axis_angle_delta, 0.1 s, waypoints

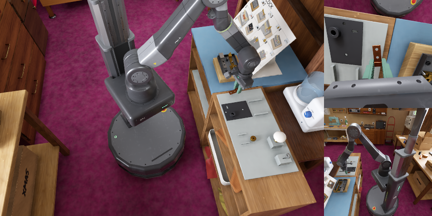R 303 418 51, 0 1 -100, -98 20 0, 19. Base. Camera 714 -268 1044, -46 26 -85, 55 84 -4

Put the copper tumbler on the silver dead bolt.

position: 0.0 -0.1 0.0; rotation: -0.96 -0.28 0.01 0.4; gripper: 0.0
base: 0.0 0.0 0.0
